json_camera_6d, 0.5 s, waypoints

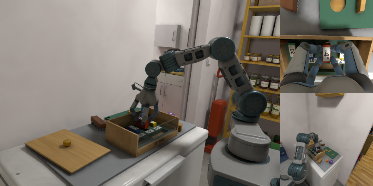R 14 128 1013, -19 91 36, 98 16 12, 36, tips 0 -27 157, 30 0 157, 0 28 157, -28 0 157. Base. Camera 465, 6 -97 -25
{"arm": {"position": [0.014, 0.128, 1.013], "rotation": [-0.048, -0.378, 0.925, 0.981, 0.158, 0.116], "gripper": 0.036, "thumb": [0.000, -0.027, 0.157], "index": [0.030, 0.000, 0.157], "middle": [0.000, 0.028, 0.157], "ring": [-0.028, 0.000, 0.157]}, "base": [0.000, 0.000, 0.000]}

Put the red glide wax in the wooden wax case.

{"arm": {"position": [0.013, 0.147, 1.019], "rotation": [-0.047, -0.378, 0.925, 0.981, 0.159, 0.115], "gripper": 0.022, "thumb": [0.000, -0.016, 0.152], "index": [0.014, 0.000, 0.150], "middle": [0.000, 0.010, 0.149], "ring": [-0.010, 0.000, 0.150]}, "base": [0.000, 0.000, 0.000]}
